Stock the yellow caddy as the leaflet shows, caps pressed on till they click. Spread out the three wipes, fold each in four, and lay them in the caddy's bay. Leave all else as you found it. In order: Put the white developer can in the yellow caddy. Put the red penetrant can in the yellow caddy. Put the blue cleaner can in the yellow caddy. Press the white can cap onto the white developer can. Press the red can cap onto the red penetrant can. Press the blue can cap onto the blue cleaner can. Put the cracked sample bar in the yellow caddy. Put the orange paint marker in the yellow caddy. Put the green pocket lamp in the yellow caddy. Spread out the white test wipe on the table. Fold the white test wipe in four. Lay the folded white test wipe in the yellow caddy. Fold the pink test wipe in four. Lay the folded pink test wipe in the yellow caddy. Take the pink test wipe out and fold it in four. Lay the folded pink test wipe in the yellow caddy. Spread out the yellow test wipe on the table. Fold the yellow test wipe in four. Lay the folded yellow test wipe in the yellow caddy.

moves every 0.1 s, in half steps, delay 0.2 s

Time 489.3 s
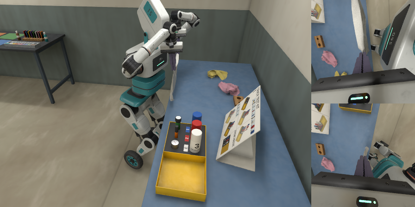C535 R527649560512599510402510518002e468618512 L539649622508599486402510517002e573605691

hold
hold
hold
hold
hold
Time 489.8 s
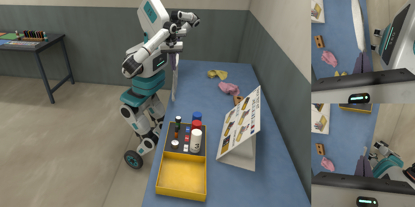C535 R527649560512599510402510518002e468618512 L539649622508599486402510517002e573605691

hold
hold
hold
hold
hold
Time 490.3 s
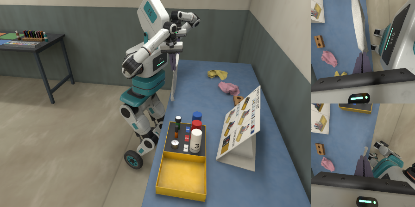C535 R527649560512599510402510518002e468618512 L539649622508599486402510517002e573605691

hold
hold
hold
hold
hold
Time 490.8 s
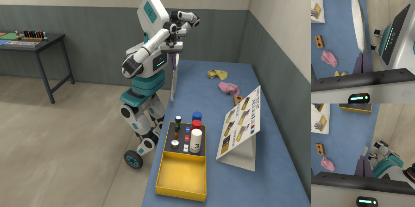C535 R527649560512599510402510518002e468618512 L539649622508599486402510517002e573605691

hold
hold
hold
hold
hold
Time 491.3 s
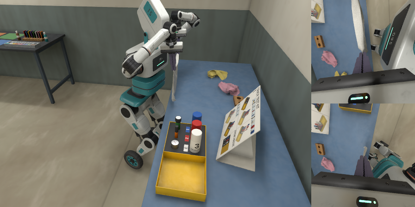C535 R527649560512599510402510518002e468618512 L539649622508599486402510517002e573605691

hold
hold
hold
hold
R502508501 L500506500
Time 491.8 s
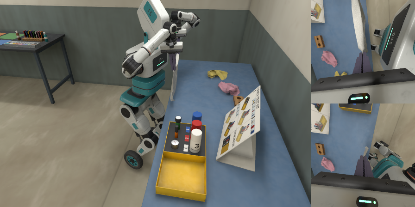C535 R527649560512599510402510518002e468618512 L539649622508599486402510517002e573605691

R502516501 L503514499
R505526499 L505526499
R508534498 L505536499
R508540498 L507540500e507512508
R508542498e493516492 L510542499
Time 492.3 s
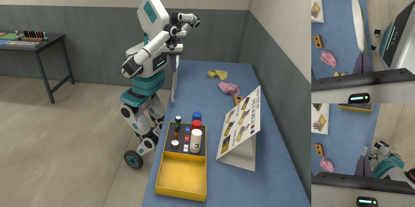C535 R529654560512599510402510518002e468620510 L540654622508599486402510517002e575607691

R514544496e498514492 L515542497
R520542498e507514492 L521542496
R528542496e515516495 L528542496
R534542494e520514498 L534542494
R536540493499500502500 L537540492502500501500
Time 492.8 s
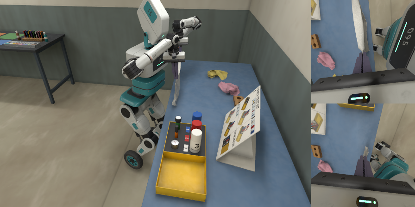C535 R533666559512599510402510518002e470625509 L545666621508599486402510517002e579612693

R539540493 L539540493
R539540493 L538540494
R539540493500500500500 L538540494500500500500
R536540493 L537540492
R538540494500500500500 L537540492
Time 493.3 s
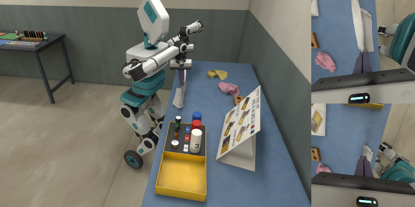C535 R544677557510599509402509518002e477629509 L555677619507599488402509517002e584620695

R539540493 L538540494500500500500
R539540493499500502500 L538540494502500501500
R537540492 L539540493
R537542492 L539540493
R538540494e524508510 L536540493500500500500
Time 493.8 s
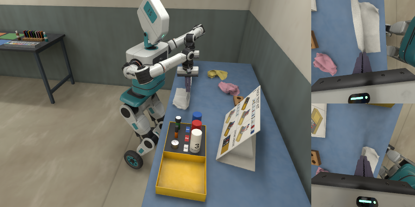C535 R554689555509599509402507517002e485634510 L566689617506599489402508518002e587628695

R538540494498500499500e526508511 L536540493e505518503
R539538493497500501500 L539540493500500500500
R537540492 L539540493502500501500
R538540494 L539540493
R539540493500500500500 L536540493
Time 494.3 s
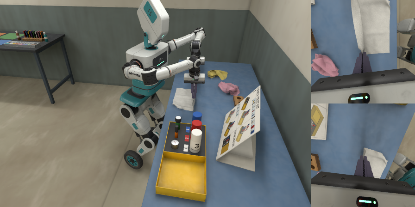C535 R565700554508599508402506517002e493637513 L576700615505599490402506518002e590634696

R539540493 L538540494500500500500
R538540494500500500500 L539540493
R536540493 L539538493500500500500
R537536492497500501500 L536536493
R535530492 L535530492502500501500
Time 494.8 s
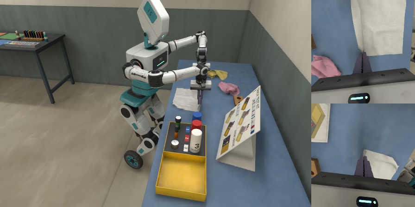C535 R575711552507599508402505517002e502643517 L587711614504599490402505518002e592640695

R534524494499500502500 L534522494
R532518493499500502500 L531516495502500501500
R531512495499500502500 L531514495501500503500
R531512495499502502500 L529512494501500503500
R531512495498500503500 L529512494503498502500
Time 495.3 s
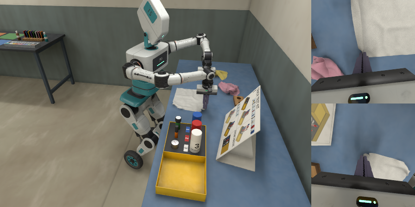C535 R584717550505600507402503517002e508647522 L595717612502600492402504518002e593643693

R529512494 L531512495
R528512496497500501500 L531512495502500501500e502500485
R528512496497502501500 L526512495
R525508496499500502500 L522508494502500501500
R516506496499500502500 L515506497
